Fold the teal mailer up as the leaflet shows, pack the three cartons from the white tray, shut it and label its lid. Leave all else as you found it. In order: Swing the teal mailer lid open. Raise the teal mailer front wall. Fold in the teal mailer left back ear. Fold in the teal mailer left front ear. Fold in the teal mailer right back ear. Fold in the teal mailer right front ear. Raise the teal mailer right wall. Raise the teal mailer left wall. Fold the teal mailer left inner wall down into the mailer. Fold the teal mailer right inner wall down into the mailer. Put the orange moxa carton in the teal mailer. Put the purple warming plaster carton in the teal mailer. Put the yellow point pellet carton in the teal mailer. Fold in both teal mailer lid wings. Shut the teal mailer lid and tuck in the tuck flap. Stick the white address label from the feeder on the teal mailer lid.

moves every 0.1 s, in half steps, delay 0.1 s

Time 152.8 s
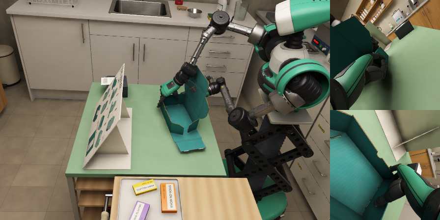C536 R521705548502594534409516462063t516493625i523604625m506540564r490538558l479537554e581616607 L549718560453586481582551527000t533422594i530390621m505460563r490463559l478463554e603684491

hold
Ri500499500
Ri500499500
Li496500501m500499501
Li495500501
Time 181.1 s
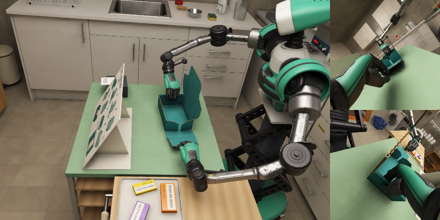C536 R528706558500600500538500408003t515538624i520558625m504555625r487552622l472554610e586637618 L545709460489574566511567427006t515464624i521443625m504442625r487442621l473440609e625660412

hold
hold
hold
hold
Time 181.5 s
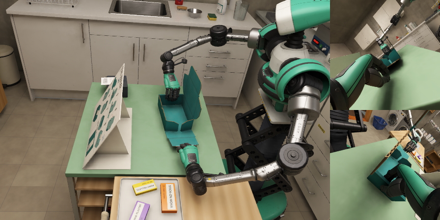C536 R528706558500600500538500408003t515538624i520558625m504555625r487552622l472554610e586637618 L545712460489572568511569429006t515464625i521443625m504442625r487442621l473440609e624663414

L508504510
L516504519
L520504524
L518502523
L509498522
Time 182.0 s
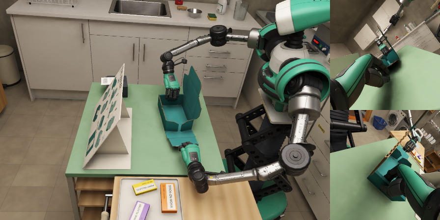C536 R528706558500600500538500408003t515538624i520558625m504555625r487552622l472554610e586637618 L547713463489572568511569428006t515464625i521443625m504442625r487442621l473440609e626662413

L501492523500498500500
L497482520
L498476516499498498500
L498472516497498499500i500498501
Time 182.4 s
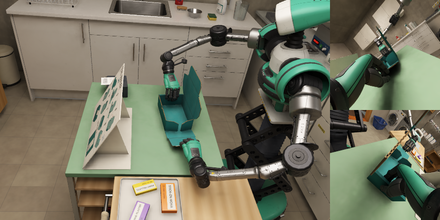C536 R528706558500600500538500408003t515538624i520557625m504555625r487552622l472554610e586637618 L548711467489572568511569428005t515464625i521445625m504443625r487442621l473440609e628661412

L498474518i500497501
L497474520500498500500i500496501
L497476520500496500500i500495501
L496478523m500498501
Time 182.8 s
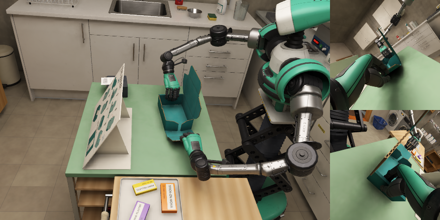C536 R528706558500600500538500408004t515537624i520557625m504555625r487552622l472554610e586637618 L548705470488573567512568428004t515464625i521446625m504444625r487442621l473440609e629658410

L497480525497498499500i500494502
L496482527
L496484527498498501500m500498502
L498490518500498500500m500497502
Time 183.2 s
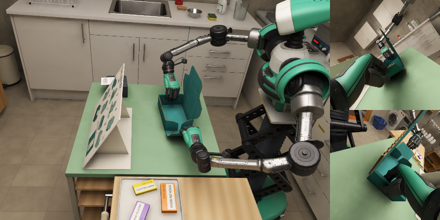C536 R528706558500600500538500408004t515537624i520557625m504555625r487552622l472554610e586637618 L547700475487574566514567427006t515464625i521442626m504444625r487442621l473440609e629655409

hold
Li501500500
Li500502500
Li500502499
L500498504503500501500i500502499
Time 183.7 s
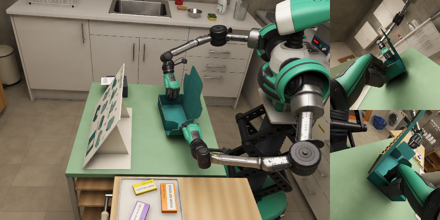C536 R528706558500600500538500408004t515537624i520557625m504555625r487552622l472554610e586637618 L546699477487574566515567427007t515464624i521441626m504443626r487442621l473440609e629655409

L500492506507500501500
L501490508510500503500
L501490508510500503500m499498500
L500490511509500501500
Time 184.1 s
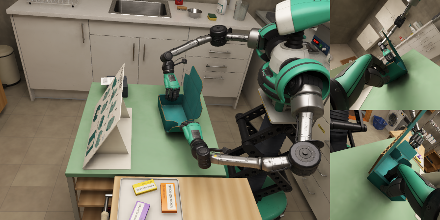C536 R528706558500600500538500408004t515538624i520557625m504555625r487552622l472554610e586637618 L546697478486571569514570430006t515464624i521443625m504442626r487442621l473440609e630655409

L498488512509500501500
L499490513507500501500
L499490513505500502500
L497492514504500500500
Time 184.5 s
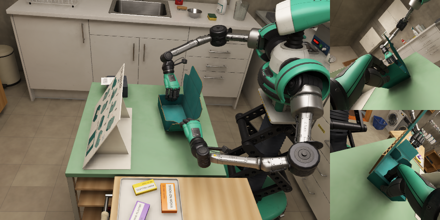C536 R528706558500600500538500408004t515538624i520557625m504555625r487552622l472554610e586637618 L546694480485567573513574434007t515464624i521443625m503441626r487442621l473440609e630657409

L497492514504500500500m501500500
L499496509504500500500
Lm501501500
hold
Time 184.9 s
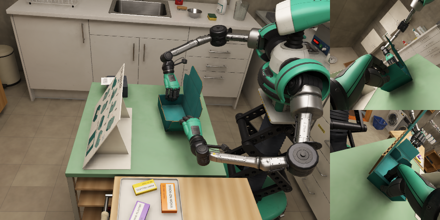C536 R528706558500600500538500408004t515538624i520557625m504555625r487552622l472554610e586637618 L546692483485564575513577437007t515464624i521443625m504442625r487442621l473440609e629658410

hold
L501510504493498499500t500506500i500494500m500493500r500494500l500494500
L501518508488498498500t500511500i500489500m500487500r501491500l499489500
L503520507486498497500t500516500i500484500m500480499r501485500l500489500
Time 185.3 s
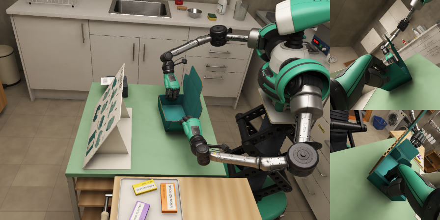C536 R528706558500600500538500408004t515538624i520557625m504555625r487552622l472554610e586637618 L546693483485566573514575435013t515467625i521439625m504439625r487439621l472437609e629658410

L502522506486500497500m500483499r500489500l500489500
L499516509488500498500m500488499r500492500
L499510513491500499500m499494499
L500508515491500499500m499498500l500498500
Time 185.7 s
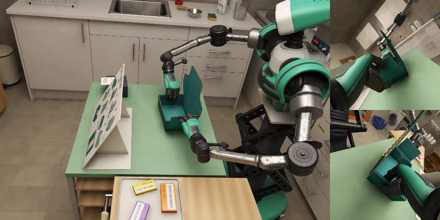C536 R528706558500600500538500408004t515538624i520557625m504555625r487552622l472554610e586637618 L546697484485572568515569430042t515480625i521426625m504420624r488426621l472424609e628657410

L499508513493500499500m500500501
L498504512495500498500m500502501
L498502512m500503501
L500500511496500500500m500504501
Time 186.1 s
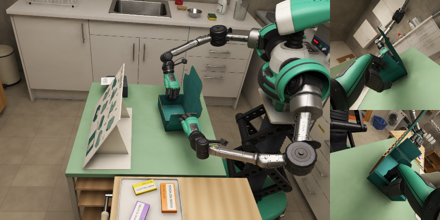C536 R528706558500600500538500408004t515538624i520557625m504555625r487552622l472554610e586637618 L546698487486575564516566426044t515481624i521425625m504419625r488425621l472423609e627657410

L501500513498500501500m500504501
L497498520507500501500m500503500
Rt498527487m500492496 L495498530517500504500m500502500
L493498537521500504500m500502500
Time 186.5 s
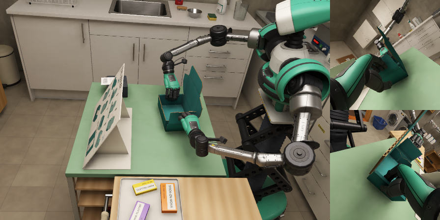C536 R528706558500600500538500408004t515538624i520557625m504555625r487552622l472554610e586637618 L545698491486574566515567428041t515481624i521425625m504425625r488425621l472422609e626657411

L491500538519500505500
L492502540519500503500
L492504540516500502500m500499500
L494508539512500502500
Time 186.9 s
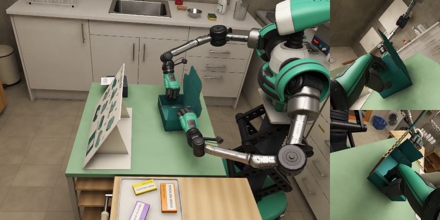C536 R528706558500600500538500408004t515537624i520557625m504555625r487552622l472554610e586637618 L543697499484564575513577438040t515481625i521426625m504426625r488425621l472422609e625665416

L493510537i500498500
L495510530488500498500
Rm500494496 L496508523470500495500
L497506519461500494500i499498501
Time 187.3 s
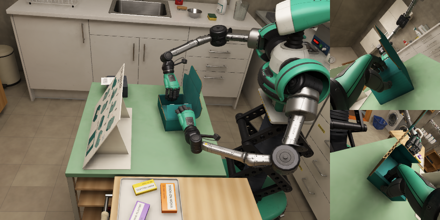C536 R528706558500600500538500408004t514537624i520557625m504554625r487552622l472554610e586637618 L542699506484565574514576436040t515481625i521425625m504427625r488425621l472422609e622669419

L499506513460500492500m500498501
Rt499528487m501495497 L498506512462500491500i500501500m500497501
L498506512460500492500
L498508512460500492500m500497501
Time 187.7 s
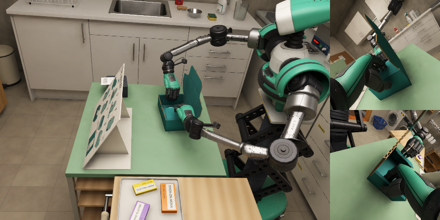C536 R528706558500600500538500408004t514537624i520557625m503555625r487552622l472554610e586637618 L541700508489584554517555418041t515481625i521425626m504426625r488425621l472422609e616660416

L498508512460498492500
L499510509463498493500
L499512509463500493500
L499514507462500491500
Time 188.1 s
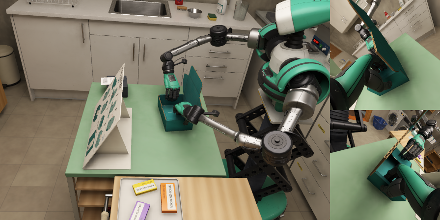C536 R528706558500600500538500408004t514537624i520557625m503555625r487552622l472554610e586637618 L541702509493594532520533408041t515481625i521425625m504424625r488425621l472422609e609653416

L499512507462500491500m500500501
L499514507463500493500
L499514507465500494500m500501500
L500510504477500496500
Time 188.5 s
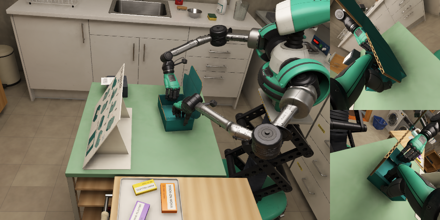C536 R528706558500600500538500408004t514537624i520557625m503555625r487552622l472554610e586637618 L541705509499600504521504402042t515481625i521425625m504423626r488425621l472422609e600650421

Lm500502500
L499504498497500499500
hold
hold
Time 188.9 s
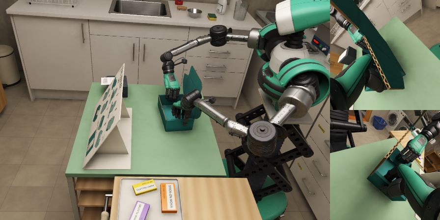C536 R528706558500600500538500408004t514537624i520557625m503555625r487552622l472554610e586637618 L541705509501600496521496402041t515481625i521425625m504424626r488425621l472422609e597649424

Lm500502500
Rt499516494i500490496m500497499r500498499 L501504497t500495500i500505500m500501500r500504500l500504500
Rt500501500i500499500m500499500r500499500 L502506495498500501500
Rt500499500i500501500m500501500r500501500l500501500 L503510492496500500500t500495500i500501500r500504500l500504500
Rt500499500i500501500m500501500r500502500l500502500 L503510490t500495500i500499500r500504500l500504500
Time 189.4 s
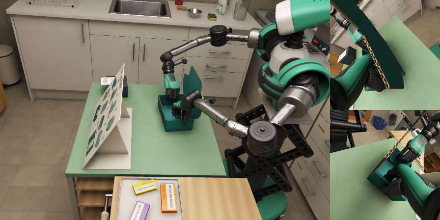C536 R528706558500600500538500408005t515537624i520558625m503556625r487552622l472554610e586637618 L541706509500600496521496402037t515478625i521427626m504425626r488428621l472425609e597649424

Rt500498499i500501499m500502499r500502500l500503500 L503510492497500499500t500496500r500504500l500505500
Rt500498499i500502499m500503499r500503500l500504500 L503508492t500496500r500501500l500505500
Rt500492500i500508500m500509500r501507499l500510500 L503508492t500496500r500499500l500505500
Rt500490500i500512500m501511500r501512500l500513500 L501508491502500499500t500496500l500506500
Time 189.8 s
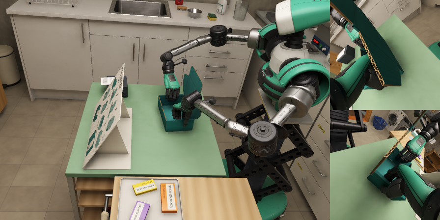C536 R528706558500600500538500408010t515534624i520561625m503558625r487555622l472557610e586637618 L542707508501600494521494402032t515473625i521426626m504425626r488430621l472431609e597649423

R500484500497504499500i500510500r501509499 L501508493t500496500l500506500
R500452500495510498500t500496500i500503500m501504500r500509500l501507499 L502508495504500500500t500501500i500501500m500501500l500503500
R495428493493516499500i500498501 L501506497504502500500t500494498i500505499m500503499r500501500l500493500
R486424475491520499500l500502500e503470512 L501504497507506501500
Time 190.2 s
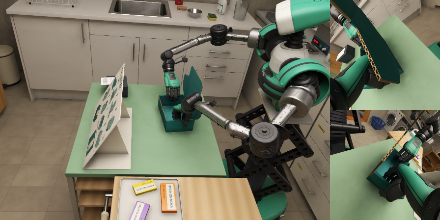C536 R528702558501600498535498406031t515525624i520572625m504569625r488567621l472570609e587636620 L542708506501600496521496402029t515469625i521426626m504425626r488429621l472437609e599650422

R478440455490520497500e492478490 L501502497510508503500t500493498i500505499m500503499l500495500
R470454436490520496500e482488471 L501502497512510502500t500492498
R467466427490520497500e478494461 L501500497511510500500t500491498i500506500r500501500
R465468423490518497500e478496455 L502500499511510500500i500506499m500502500
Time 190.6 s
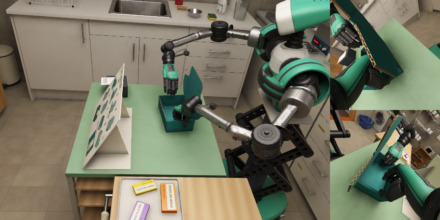C536 R525688549502600492522492403030t515524624i520570626m504569625r488570622l472572609e585632619 L542708506499600502516502401026t516468624i521427625m504427625r488430621l473430610e600650421

R471476438493514499500e484496461 L502500499512510502500t500491498i500507499m500503500
R485488467496508500500 L502500499512510502500t500490497i500509498m500503499r500501500l500501500
L502498499509508501500t500490497m500504499
Lt501489496i499509498m500504499r500501500
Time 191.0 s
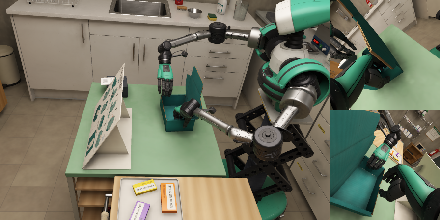C536 R519683537502599487512487402030t515524624i520570626m504569625r488570622l472572609e582631611 L542708506499600510509510401021t515465623i521429625m504429625r488431621l473431610e602651421

Li499509498r500501500l500501500
L500502500t501490496i500509498m500503499r500502500
L500504500498500501500t501489496i500509498m500503499
L501504502491500499500t501488496i500510498m500504499r500502500
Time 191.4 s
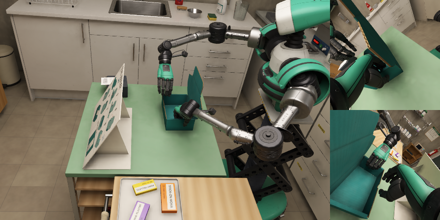C536 R519683537502599486512486402030t515524624i520570626m504569625r488570622l472572609e582631611 L542708506499599512507512401015t515461622i521431625m504431624r488432621l473432610e602652421

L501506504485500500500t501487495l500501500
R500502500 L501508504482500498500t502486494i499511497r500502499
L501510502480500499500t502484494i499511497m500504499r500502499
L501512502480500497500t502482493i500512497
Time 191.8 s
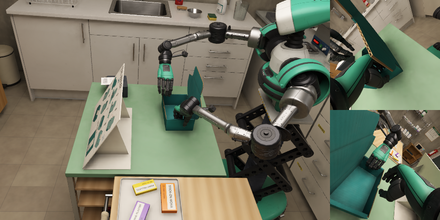C536 R519683537502599486512486402030t515524624i520570626m504569625r488570622l472572609e582631611 L542708506499600504507504400015t515462623i521432625m504432624r488434621l473432610e600651422

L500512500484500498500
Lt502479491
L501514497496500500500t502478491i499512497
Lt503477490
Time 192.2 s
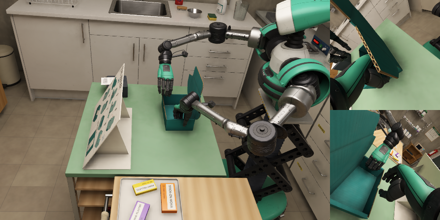C536 R519683537502599486512486402030t515524624i520570626m504569625r488570622l472572609e582631611 L542708507500600495507495400015t515463623i521433624m504433624r488435620l473433610e597650424

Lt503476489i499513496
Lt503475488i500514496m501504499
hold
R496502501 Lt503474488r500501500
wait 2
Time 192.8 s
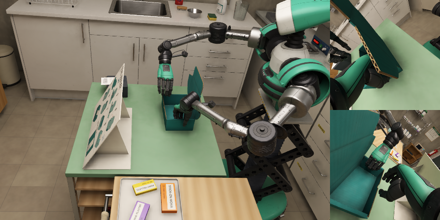C536 R519683537502599486512486402030t515524624i520570626m504569625r488570622l472572609e582631611 L542708507500600495507495400014t516463623i521433624m504433624r488435621l473433610e597650424

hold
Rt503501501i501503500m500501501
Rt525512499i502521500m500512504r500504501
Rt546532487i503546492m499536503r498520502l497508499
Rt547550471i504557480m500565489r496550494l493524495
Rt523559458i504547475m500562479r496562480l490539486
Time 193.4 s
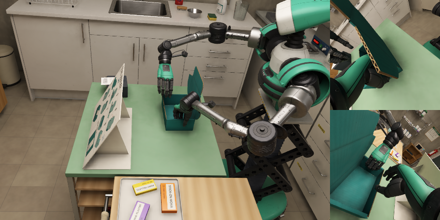C536 R519683537502599486512486402038t542536623i522593626m504585629r487577623l471574609e582631611 L542708507500600495507495400014t516463623i521433624m504433624r488435621l473433610e597650424

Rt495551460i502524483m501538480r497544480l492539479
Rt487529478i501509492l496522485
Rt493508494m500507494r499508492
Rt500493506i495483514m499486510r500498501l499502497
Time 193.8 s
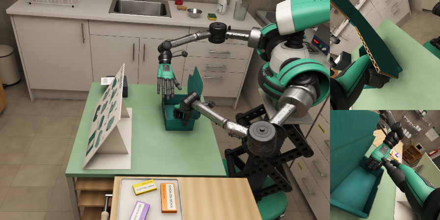C536 R519683537502599486512486402029t565598577i526638602m504645610r483637605l461617592e582631611 L542708507500600495507495400014t516463623i521433624m504433624r488435621l473433610e597650424

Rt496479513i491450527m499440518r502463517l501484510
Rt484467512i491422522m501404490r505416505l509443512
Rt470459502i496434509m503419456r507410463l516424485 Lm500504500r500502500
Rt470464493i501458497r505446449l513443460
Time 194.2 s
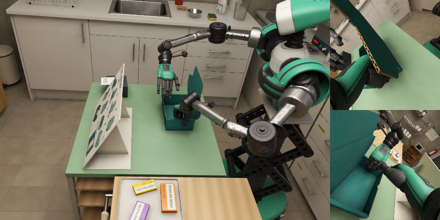C536 R519683537502599486512486402003t557588586i518606624m503605626r484615617l462609597e582631611 L542708507500600495507495400014t516463623i521433624m504433624r488435621l473433610e597650424

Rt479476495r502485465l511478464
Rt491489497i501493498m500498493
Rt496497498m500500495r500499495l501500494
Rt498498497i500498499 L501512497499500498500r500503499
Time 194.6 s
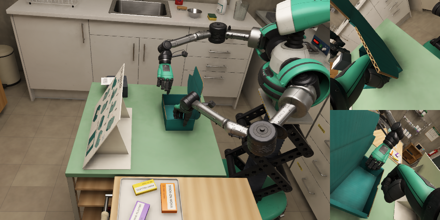C536 R519683537502599486512486402000t524547583i517550625m506543578r490540570l478538564e582631611 L542708507500600495507495400014t516463623i521433624m504433624r488435621l473433610e597650424

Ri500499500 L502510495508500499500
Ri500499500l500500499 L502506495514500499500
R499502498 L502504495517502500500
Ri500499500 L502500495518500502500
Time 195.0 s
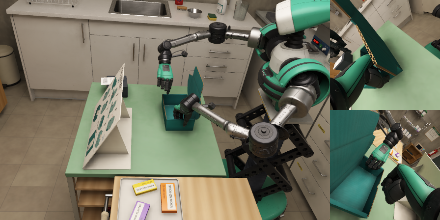C536 R519683537502599486512486402000t521544580i517548625m506544574r490540566l478539560e582631611 L542708506500600500507500400014t515462623i521433624m504433624r487435621l473433610e599651423

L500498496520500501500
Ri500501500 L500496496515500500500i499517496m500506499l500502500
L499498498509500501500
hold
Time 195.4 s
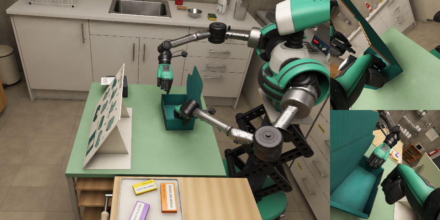C536 R519683537502599486512486402000t521544580i518546624m506544574r490540566l478539560e582631611 L543707506499599513507513401013t516460622i521432625m504432625r487435621l473433610e602652420

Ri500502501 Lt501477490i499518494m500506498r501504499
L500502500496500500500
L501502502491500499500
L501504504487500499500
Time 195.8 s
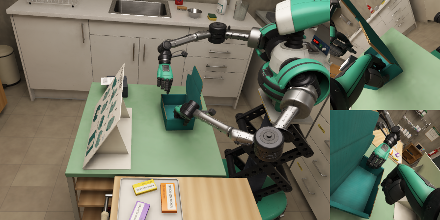C536 R519683537502599486512486402000t521544580i518546624m506544574r490540566l478539560e582631611 L543707506499599514507514401013t516460623i521432626m504433625r488435621l473435610e602652420

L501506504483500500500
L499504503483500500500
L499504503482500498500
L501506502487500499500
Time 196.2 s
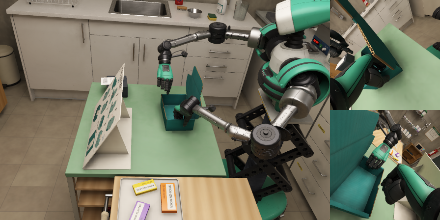C536 R519683537502599486512486402000t521544580i518548625m506544574r490540566l478539560e582631611 L543708506499600503507503400013t515461623i520433625m504434625r488436621l473435610e600651422

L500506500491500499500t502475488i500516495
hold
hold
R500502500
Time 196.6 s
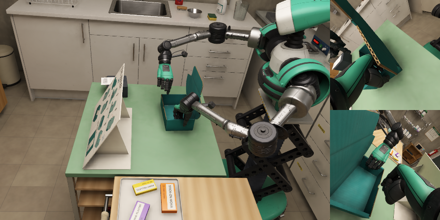C536 R519683537502599486512486402000t521544580i518548625m506544574r490540566l478539560e582631611 L542708506500600497507497400013t516462624i521434625m504434625r488437620l473435610e598650424

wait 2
R521530509511504500500 Lt501485494i500509497m500502499r500501500
R541560516520508503500 L502506499t500499500i500501500m500501500r500501500
R543580517520508503500 L501506504t500501500i500499500m500499500r500499500l500499500
R533582513513506501500e509512516 L501504508496502500500t500501500i500499500m500498500r500498500l500498500
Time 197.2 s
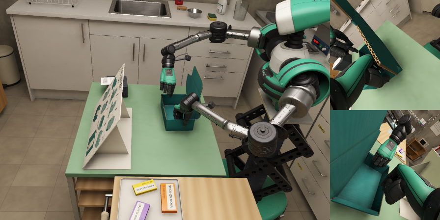C536 R524691540500600495509495400000t521544580i518548625m506544574r490540566l478539560e583631615 L542708507500600497507497400015t516464624i521433625m504434625r488436621l473435610e598650424

R519590505e503524501 L500504511494502500500t500501499i500498500m500497500r500497500l500497500
R510588503503502501500 L500502511494502500500t500501499i500497500m500497500r500497500l500497500
R506570500 L500508506t500501499i500497500m500497500l500497500
R502546499 L500512504i500497500r501500500
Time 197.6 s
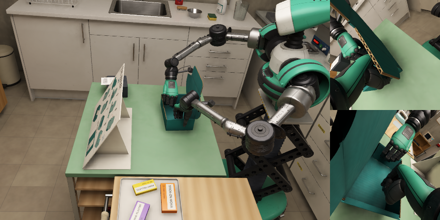C536 R527708541500600500506500400000t521544580i518548625m506544574r490540566l478539560e584636616 L542708508500600493506493400023t515468624i521429625m504430625r488433621l473431610e596650425

R501536502 L501516502500502500500r500501500
R500536500 L500516500t500498500l500499500
R498520501 L499516498t500501500i500499500m500499500r499499501l499500500
R499516503 L499518498t500497499i500502500m500501500
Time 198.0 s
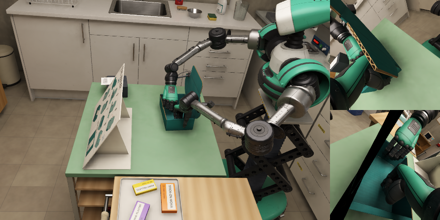C536 R527714541499600499506499400000t521544580i518545624m506544574r490540566l478539559e585640615 L543710509500600493505493400026t515469624i521427625m504429625r488434621l473430610e595651426

Ri499503501 Lt500494499i500504500
Lt500493498i500505499m500502500r500501500
Ri499504501
Ri498505502 Lt500496499i500503500l500501500
